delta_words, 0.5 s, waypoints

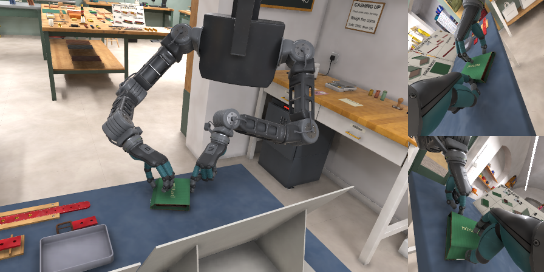R -75 557 750, 25 94 -23, 85 -33 -41, 44, tips 18 18 125, 21 77 125, 4 77 125, -13 78 122. L 74 580 814, 16 98 -13, 60 1 80, 0, tips 33 -78 94, 28 -111 121, 5 -40 64, -10 -38 59. Base. Camera 1471, 5 45 89, 99 -11 0

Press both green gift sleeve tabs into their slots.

R left 18 up 6 near 3 cw 1 tipleft 2 close 4t501504500i500501500m500500500 L left 1 up 1 cw 1t500500500i502499499m500500501r500500500 B500500500
